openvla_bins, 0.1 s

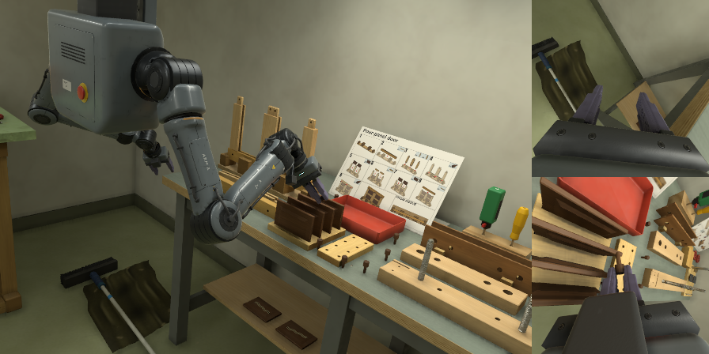R 167 59 1368, 57 75 33, 81 -45 -37, 14. L -429 -31 1916, 15 56 82, 98 -17 -6, 58. Base. Camera 1452, 12 -93 -34

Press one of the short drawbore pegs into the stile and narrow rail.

123 123 139 141 135 130 0 128 128 128 128 128 128 156 128 128 128
